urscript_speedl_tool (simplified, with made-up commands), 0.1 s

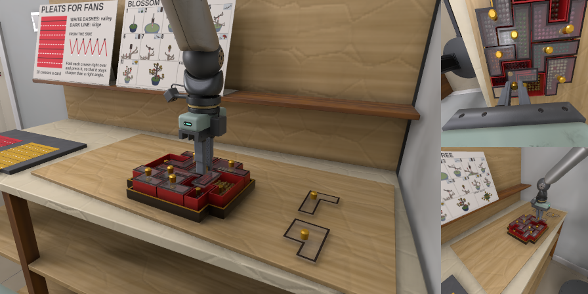R -31 245 571, 0 100 0, 49 0 87, 13. Base. Camera 346, 0 33 94, 100 -1 0

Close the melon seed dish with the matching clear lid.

speedl(in_tool([0.017, -0.015, 0.027, 0.00, 0.00, 0.00]), a=5)
rq_move(254)
set_base([0.000, 0.000, 0.00])
